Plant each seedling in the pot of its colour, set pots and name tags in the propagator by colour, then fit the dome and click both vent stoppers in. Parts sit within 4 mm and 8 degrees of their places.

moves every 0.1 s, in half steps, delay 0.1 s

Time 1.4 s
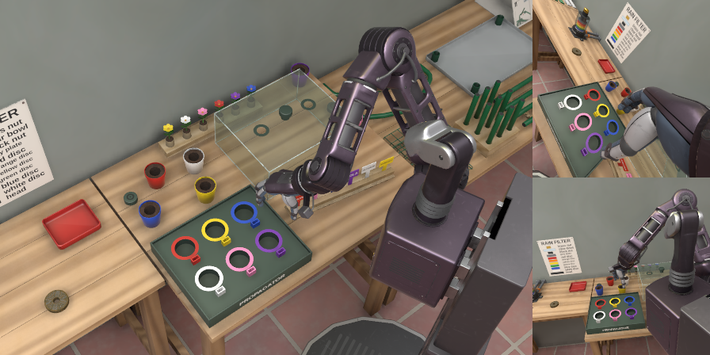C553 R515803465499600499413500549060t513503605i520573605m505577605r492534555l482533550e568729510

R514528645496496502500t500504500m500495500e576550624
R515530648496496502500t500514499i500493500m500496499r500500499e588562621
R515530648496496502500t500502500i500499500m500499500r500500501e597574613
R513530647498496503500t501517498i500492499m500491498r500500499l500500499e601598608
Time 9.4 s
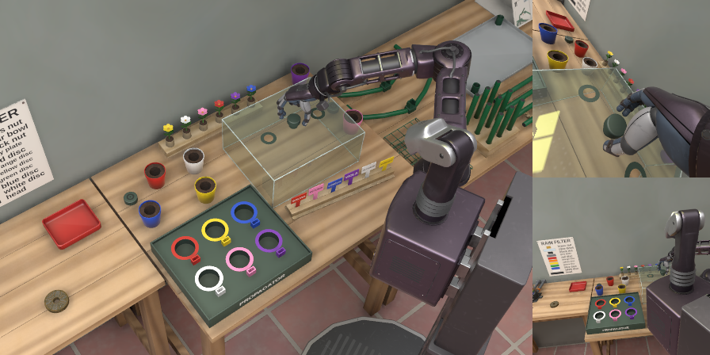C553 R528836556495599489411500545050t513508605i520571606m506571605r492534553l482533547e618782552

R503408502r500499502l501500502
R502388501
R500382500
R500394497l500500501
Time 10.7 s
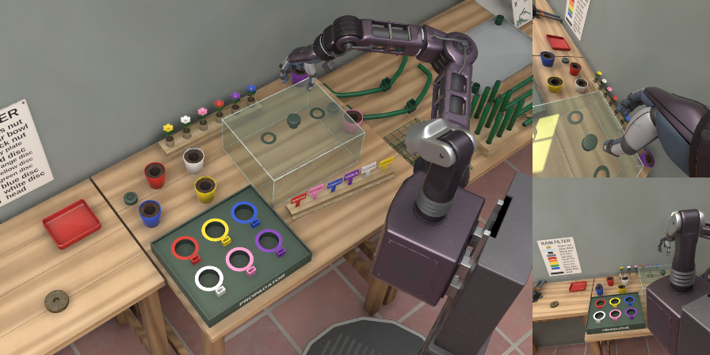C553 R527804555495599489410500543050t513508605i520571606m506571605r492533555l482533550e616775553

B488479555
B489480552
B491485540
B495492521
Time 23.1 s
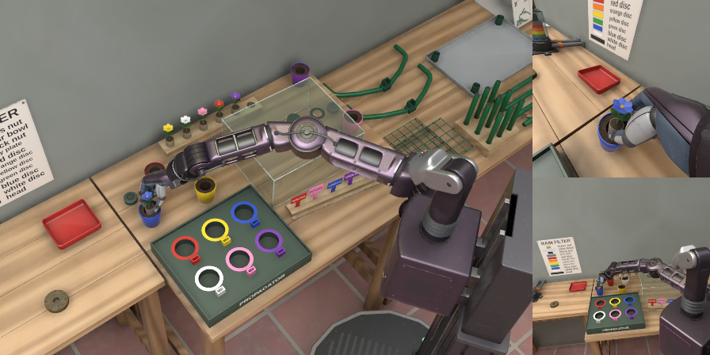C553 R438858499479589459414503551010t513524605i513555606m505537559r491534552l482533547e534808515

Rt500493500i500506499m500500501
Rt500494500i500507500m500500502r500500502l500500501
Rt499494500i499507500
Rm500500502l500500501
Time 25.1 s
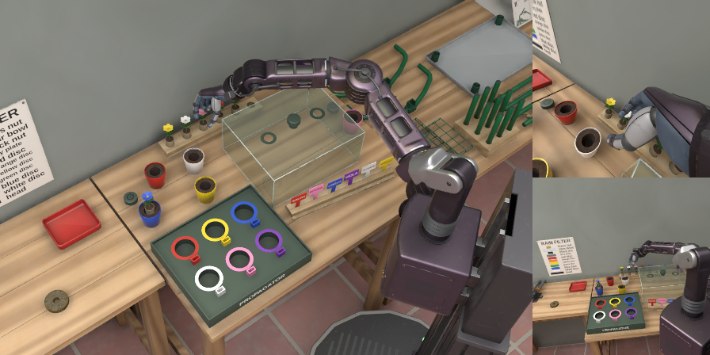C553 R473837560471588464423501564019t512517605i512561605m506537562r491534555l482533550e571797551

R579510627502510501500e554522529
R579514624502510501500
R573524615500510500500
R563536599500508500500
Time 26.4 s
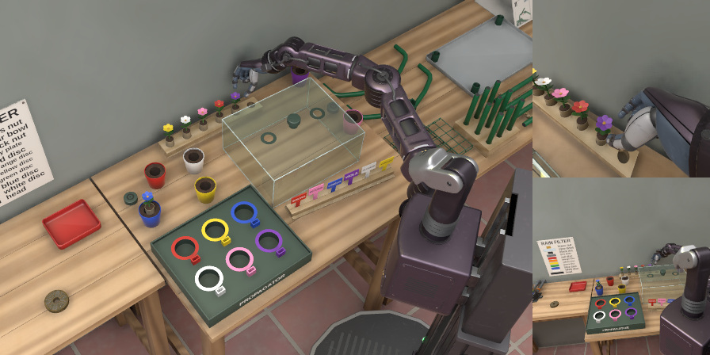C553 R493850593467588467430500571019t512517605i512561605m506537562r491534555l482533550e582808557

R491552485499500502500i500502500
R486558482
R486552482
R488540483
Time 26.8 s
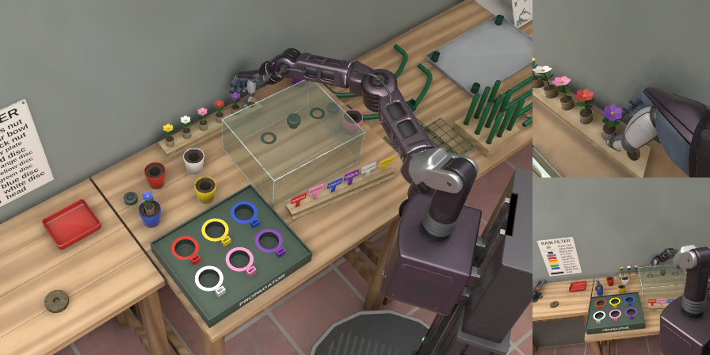C553 R491861591466588467430500571022t512515605i512563605m506537562r491534555l482533550e580812557

R493520489
R498508493
hold
hold
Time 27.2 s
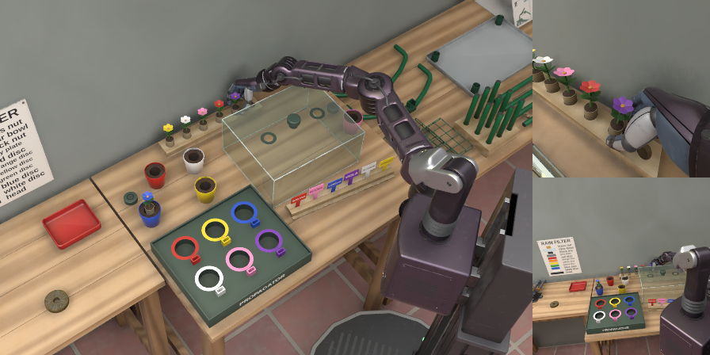C553 R490864590466588467430500571022t512515605i512563605m506537562r491534555l482533550e579813556

Rt500506500i500495500
hold
Rt500506500i500495500
Rt500505500i500495500
Rt500505500i500495500
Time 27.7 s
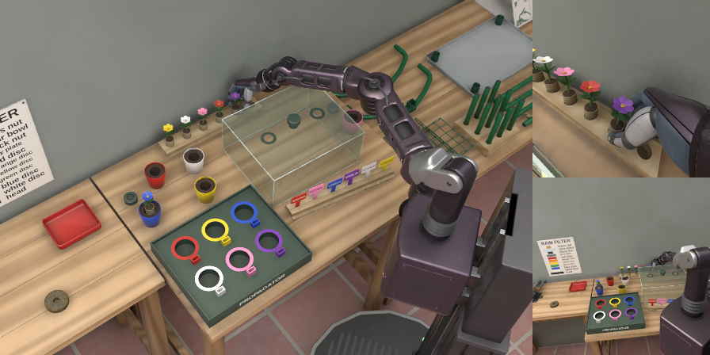C553 R489864590466588467430500571013t512522605i513558605m506537562r491534555l482533550e579813556

Rt500505500i500495500
Rt500501499i500498499
Rt501503499i501496499m500500499r500500499l500500499
R501494498m500500497r500500498l500500498
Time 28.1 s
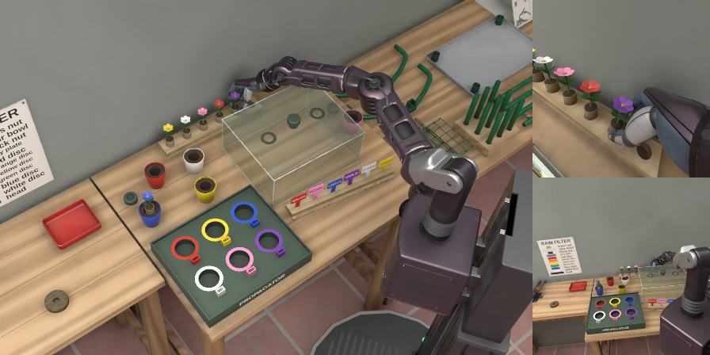C553 R489864590466588467430500571010t512523605i513556605m506537562r491534555l482533550e579813556

R501478498t501506499i501495499
R501460498t500506499m500500497r500500498l501500498
R509444502500502500500
R521438512500506500500e522464504
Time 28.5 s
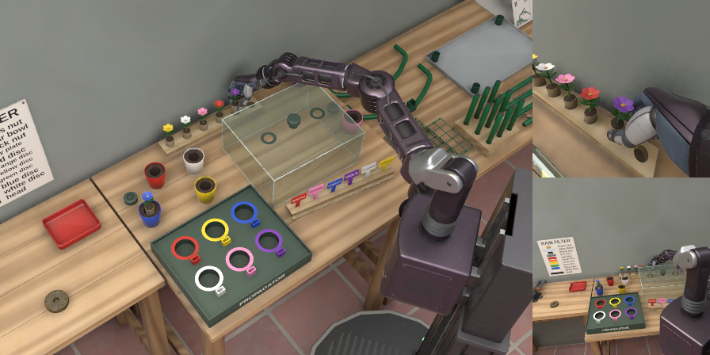C553 R490858590466588467430500572009t513524605i513555605m506537559r491534553l482533548e580811557

R555442537500512500500e545466510
R585448560500520500500e567478514
R610462580500524500500e583492514
R619472585500528500500
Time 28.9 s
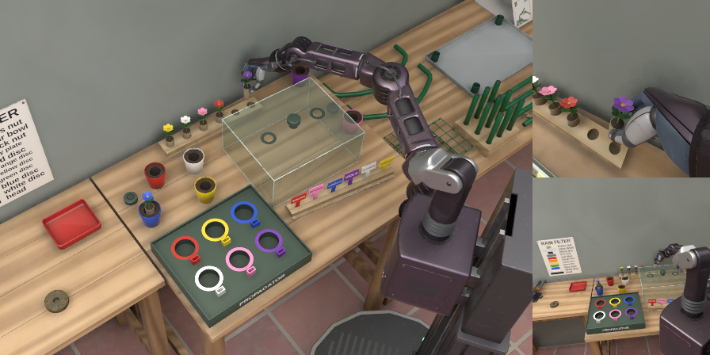C553 R503848601462588471439500579009t512525605i513555605m506537558r492534553l482533547e592806559

R622484587500528500500
R624488588500528500500
R616490585500526500500
R605494576500524500500
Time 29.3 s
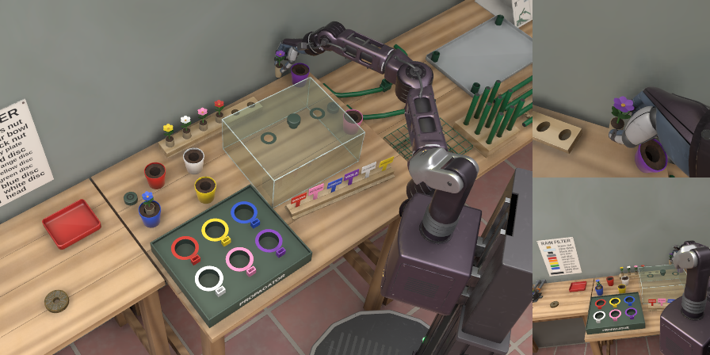C553 R526845618457588478454500589008t512525605i513555605m506537558r492534553l482533547e605808560

R576504556500518500500
R547516534500512500500
R520516513
hold
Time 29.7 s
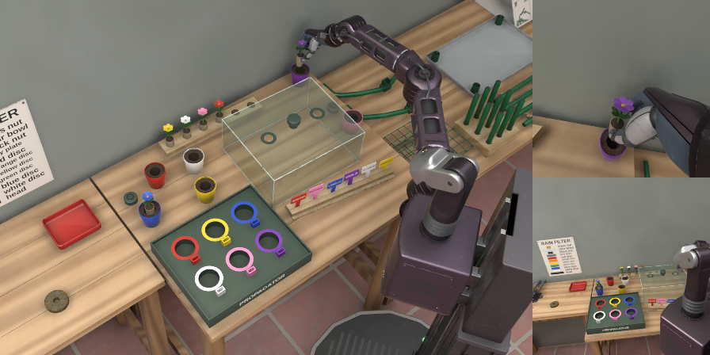C553 R537848627455588482462500593008t512525605i513555605m506537558r492534553l482533547e608809560

hold
hold
R500498497
R500500497
R499514494500500497500
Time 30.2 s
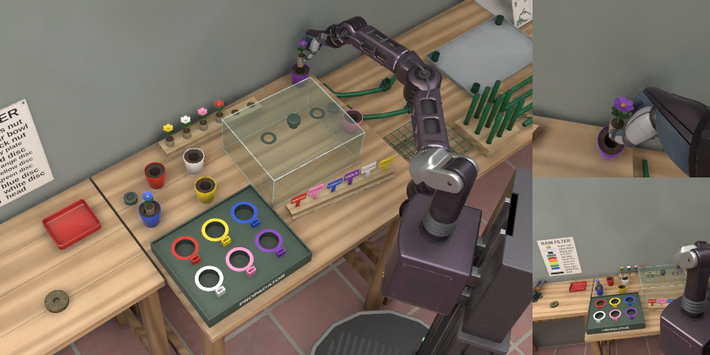C553 R537848627455588482462500593008t512525605i513555605m506537558r492534553l482533547e608809560

R498530493
R499542494
R501544496
R502536497
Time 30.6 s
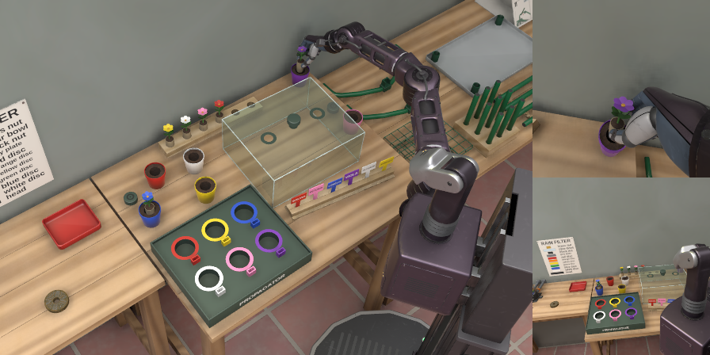C553 R537855626457588482462501593008t512525605i513555605m506537558r492534553l482533547e608811560

R500526497
R500514497
hold
hold
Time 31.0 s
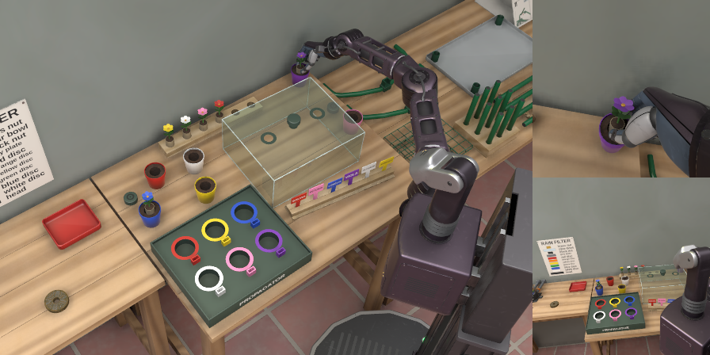C553 R537859626456588482462501593008t513525604i513555605m506537558r492534553l482533547e607812560

Rt501503499i500497499r500500499
Rt500501500i500499500
Rt500499500i500501500r500500501
Rt499496500i500503500r500500501
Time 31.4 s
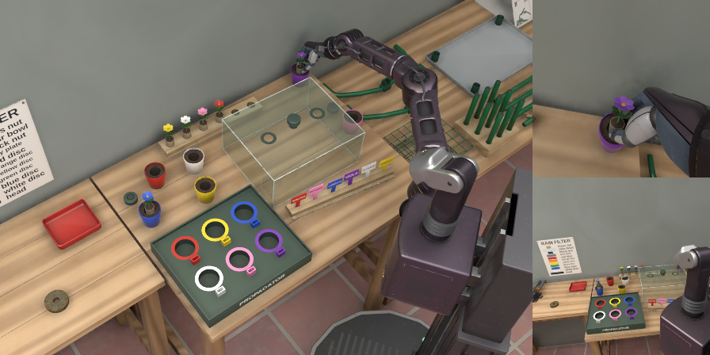C553 R537859626456588482462501593009t513525604i513555605m506537558r492534552l482533547e607812560

Rt500494500i500505500
Rt500492500i500507500m500500502r500500501l500500501
Rt500492500i500507500r500500502
Rt499492500i499507500m500500503l500500501
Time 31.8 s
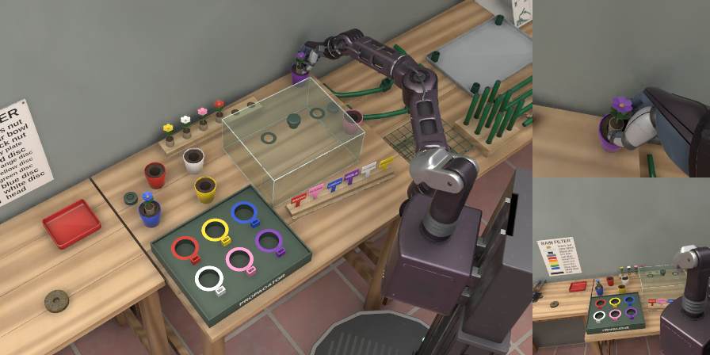C553 R537858626456588482462501593015t514520604i513560605m506537560r492534554l482533548e607812560

R501496498t499493500i499506500l500500502
R510480500i499505501r500500501
R519456505t499501500i500500501
R519420505t500506500i501495500m500500499r500500499l500500499
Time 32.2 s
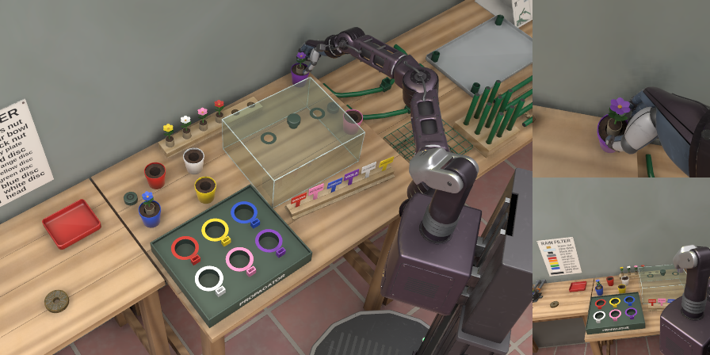C553 R539855627457588482462501593024t513514604i512565605m506537562r492534555l482533550e608811560

R510398497t500507500m500500498r500500498l500500498
R477406477501494498500t500502500i500497499m500500501r500500501l501500500
R443434456501488498500t500498500i499500500r500500501l500500501
R406472432500482500500e468480498
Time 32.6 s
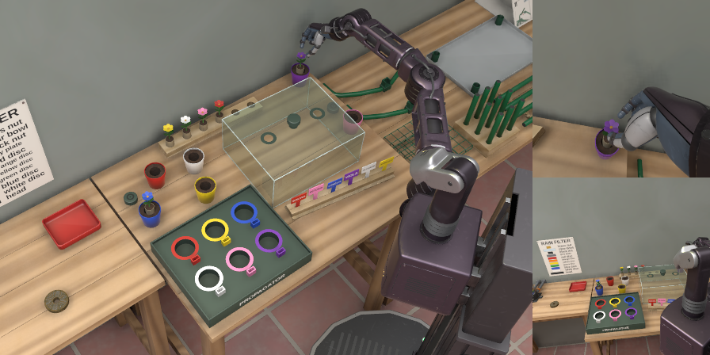C553 R536839624457588481459500591016t513519604i513560605m506537562r492534555l482533549e608807560

R382502417500478500500l500500501e456484499
R373520409500476500500e440488499
R370526407500476500500e431492495
R370528407500476500500e422496490
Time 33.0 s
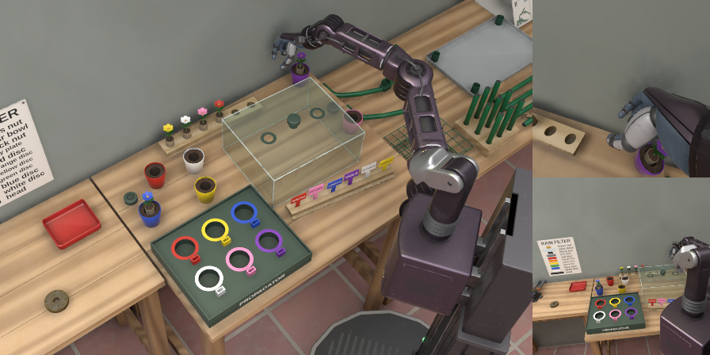C553 R513841608461589475446500584019t513517604i512561605m506537562r492534555l482533550e598804560

R371526408502476501500e411500487
R376526412502476501500e406504481
R388524419499478502500
R413526436499484502500
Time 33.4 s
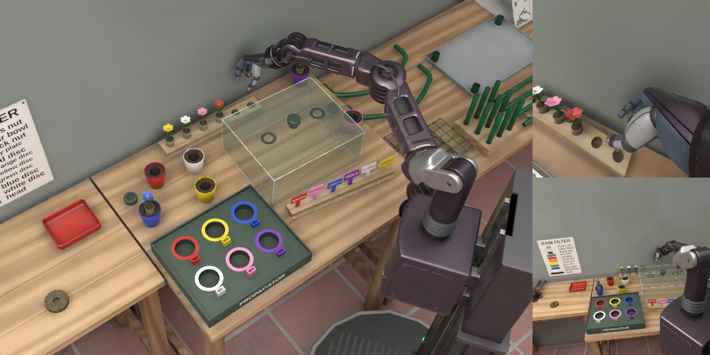C553 R489846591465589469434500575019t513517604i512561605m506537562r492534555l482533550e580805556

R443524456499490502500
R473516479502494501500
hold
hold
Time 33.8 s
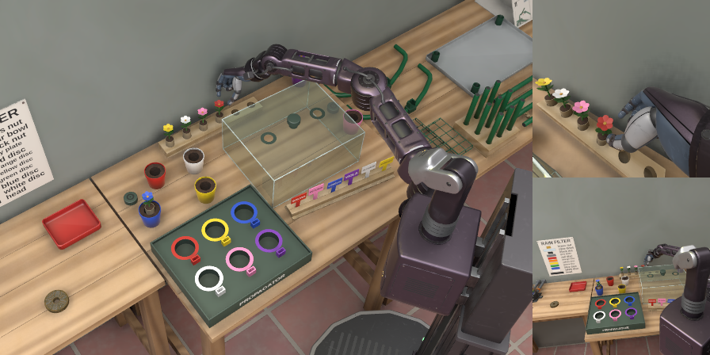C553 R482850586467588467430500571019t513517604i512561605m506537562r492534555l482533550e573807554

hold
hold
R501514496t500498500i500503500
R499532492
R494550488
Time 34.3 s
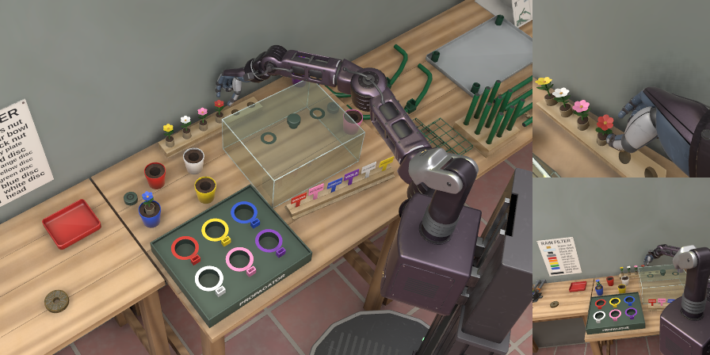C553 R481852585466588467430500571021t513516604i512563605m506537562r492534555l482533550e573808554

R488556483
R486550482
R488538483
R495520491500502500500
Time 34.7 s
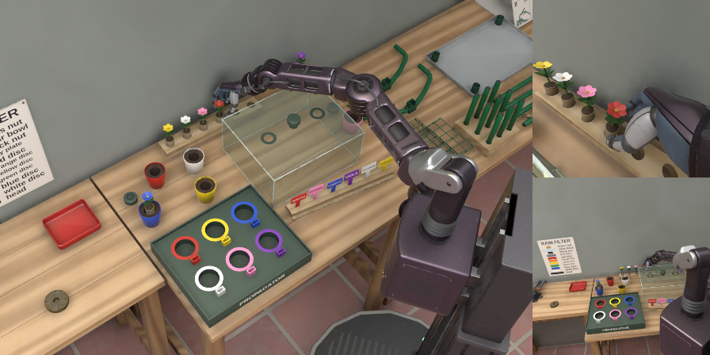C553 R479862583467588467430500571022t513516604i512564605m506537562r492534555l482533550e571812553

R498508496
hold
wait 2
Rt500505500i500495500
hold
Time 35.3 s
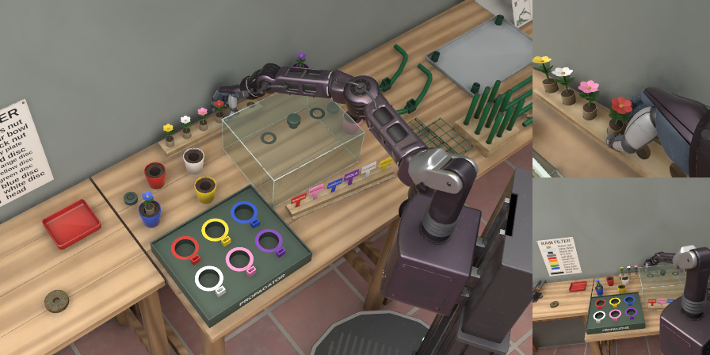C553 R479863582466588467430500572022t513516604i512564605m506537562r492534555l482533550e570813553

Ri500495500
Rt500503500i500495500
Rt500503500i500495500
Ri500495500
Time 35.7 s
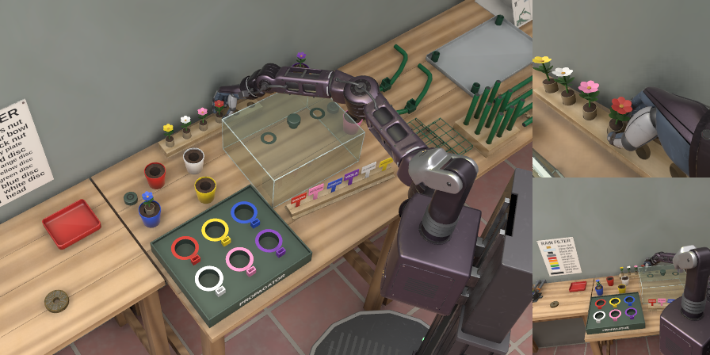C553 R479863582466588467430500572014t513521604i512558605m506537562r492534555l482533550e570813553

Rt500503500i501495500
Rt499500500i500498500
Rt500503499i500497499m500500499r500500499l500500499
Ri500497499m500500497r500500498l500500498
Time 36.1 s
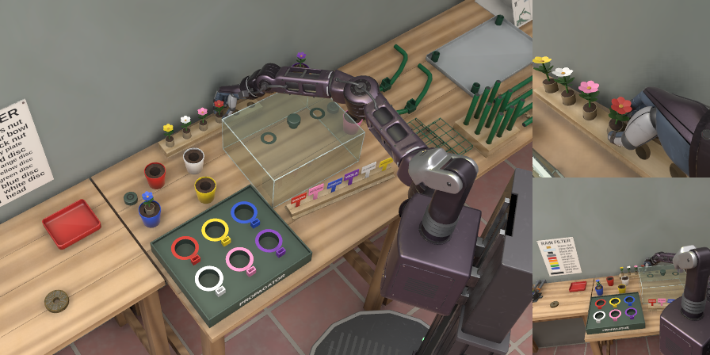C553 R479863582466588467430500572012t512521604i513555606m506537562r492534555l482533550e570813553

R501488496t501505499i501496499
R501468496m500500497r500500498l501501498
R501444496
R501426496i500496499r500501498
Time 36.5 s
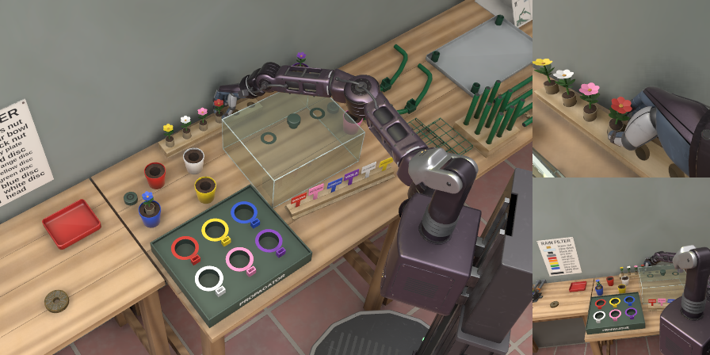C553 R478860582466588467430500572010t513523604i513554605m506537559r492534553l482533548e571810553

R493408487l500500499
R480388470
R457388441498504499500e474436475
R436412413500506500500e453440466
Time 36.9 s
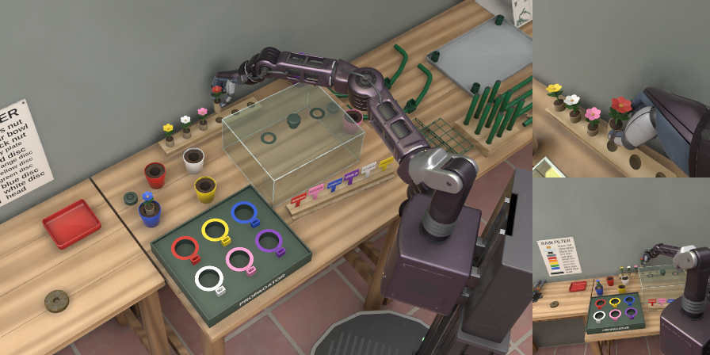C553 R476842579466588467430500572010t513523604i513554605m506537559r492535552l482533547e569801551

R418452391500508500500e437454454
R409492379500508500500e426474445
R404520375500508500500
R406536377500508500500
